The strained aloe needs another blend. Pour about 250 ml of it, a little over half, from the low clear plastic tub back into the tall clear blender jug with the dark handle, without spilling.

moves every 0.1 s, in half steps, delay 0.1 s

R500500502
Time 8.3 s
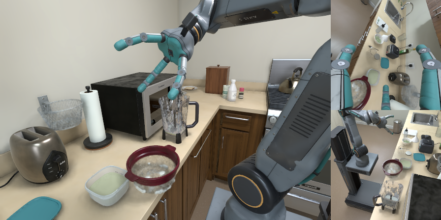C521 R487513343433555449427466559142t500418647i571541647m429541647e572487310

Rt500498499i502501499m498501499
Rt500490495i509505495m491505495
Rt500481488i518510489m482510489
R498498500t500476483i522513484m479513484
Rt500481485i517510486m483510486
Rt500490491
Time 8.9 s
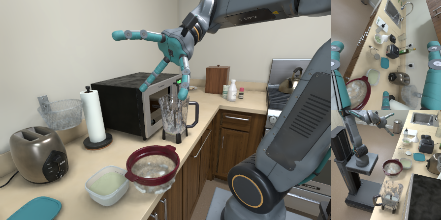C521 R487513343433555449427466560142t500397633i589551635m412551635e572487310

Rt500497496
Ri502501498m498501498
Rt500501500i499500500m500499500
R495502505t500512510i489494508m511494508
R488504509502500498500t500507505i490495508m510494508
R473510516503502497500t500505504i496497503m505498503
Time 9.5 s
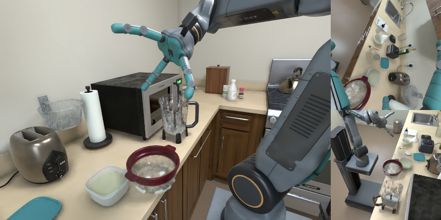C521 R486513343433555449427466560142t500394629i593554631m407553631e572487310

R459516526507504494500t500504504i498499501m502499501
R442530534512508489500t500503503i499499500m501499500
R427546539515510486500t500504503i498499501m502498502
R419566541521514483500i496498502m503498502
R417580539524516480500i498499501m502499501
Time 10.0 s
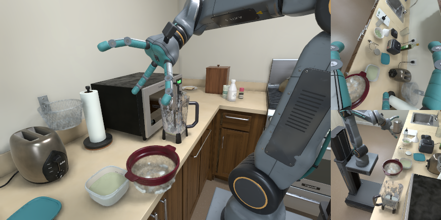C521 R477519349435562456427467560142t500402636i586549636m414549636e570484319

R420592535528518477500
R425598531527520475500
R432606526529520475500
R437610522529520475500
R441612520529518475500
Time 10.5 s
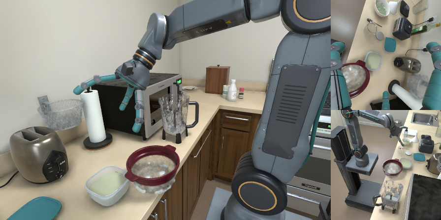C521 R459540357444580477429468563142t500403637i584548637m416548637e561483331

R444616517529518475500
R448618516529518475500
R450618513530518477500
R454618514528516477500
R458614514526516478500
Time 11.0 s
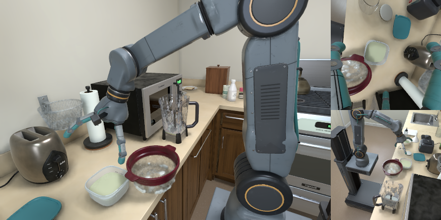C521 R447567361460592504432468565142t500403637i584548637m416548637e543483338

R466602512522514481500
R472586511519512485500
R481564508514508491500
R487542507509506494500
R495522505
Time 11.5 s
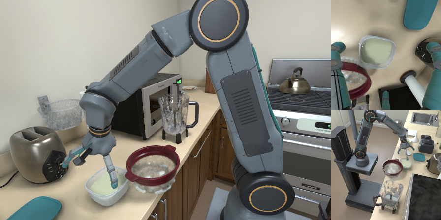C521 R440589364474594522433466566142t500403637i584548637m416548637e522489339

hold
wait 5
R502498502
hold
hold
R502498502
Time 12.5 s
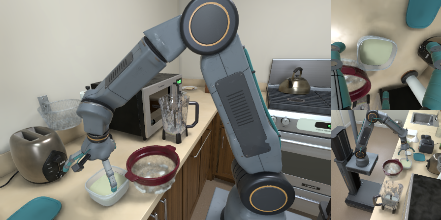C521 R439592365476594524434466567142t500403637i584548637m416548637e519490340

R506500507500500498500
R513504511497500497500
R516516517494498493500
R519532522490498492500
R514554524492498492500
R507572521492498494500
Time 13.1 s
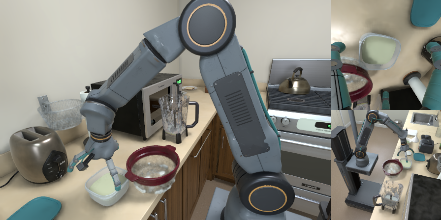C521 R441595367479595521432470567142t500403637i584548637m416548637e518490341

R499576515
R496568511
R498556509
R497546507
R499534504
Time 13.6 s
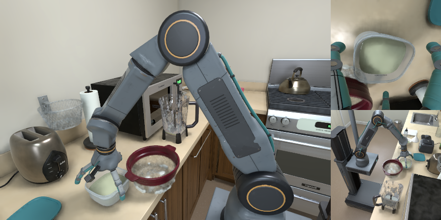C521 R442610371482597518431475568142t500403637i584548637m416548637e509495346

R499522504
R500512502
hold
hold
hold
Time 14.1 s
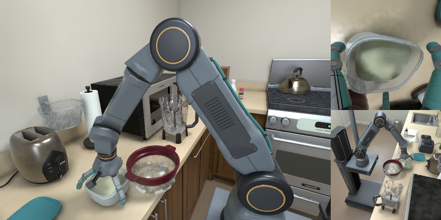C521 R441616371482597518431474568142t500403637i584548637m416548637e505498347

Rt500504504i496498504m504498504
Rt500510507i491495507m509495507
Rt500511507i491494507m509495507
Rt500512506i490494507m510494507
Rt500509504i491494505m510495505
Ri491495503m510494503
